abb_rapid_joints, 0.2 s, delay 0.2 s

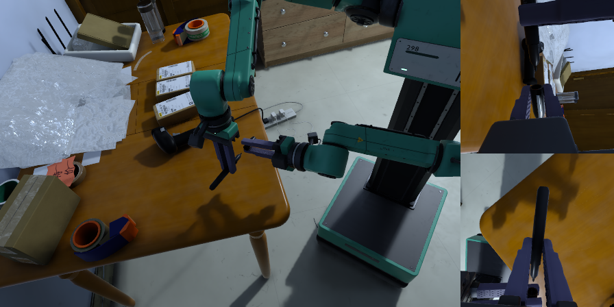R joints -42 115 27 105 107 -60 -157, 475 -353 128, 12 10 -99, 6 -99 -9, 14. L joints 43 -9 -80 73 69 -16 53, 385 -358 112, 7 -97 -23, -10 -24 97, 17. Torso joints 720. Camera 769 -9 729, -43 -47 -77, -58 80 -17
T_ROB_R: MoveAbsJ [-42.1,115.3,27.2,104.8,106.5,-60.0,-157.1], vmax, fine, tool0;
T_ROB_R: g_MoveTo 14.2;
T_ROB_L: MoveAbsJ [43.2,-9.5,-80.0,73.1,69.5,-16.2,53.3], vmax, fine, tool0;
T_ROB_L: g_MoveTo 16.8;
Set_torso [720.5];

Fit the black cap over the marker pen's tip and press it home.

T_ROB_R: MoveAbsJ [-41.8,115.0,27.1,105.1,106.3,-59.9,-156.9], vmax, fine, tool0;
T_ROB_R: g_MoveTo 0.1;
T_ROB_L: MoveAbsJ [43.9,-9.6,-79.9,72.5,71.2,-16.3,52.4], vmax, fine, tool0;
T_ROB_L: g_MoveTo 0.3;
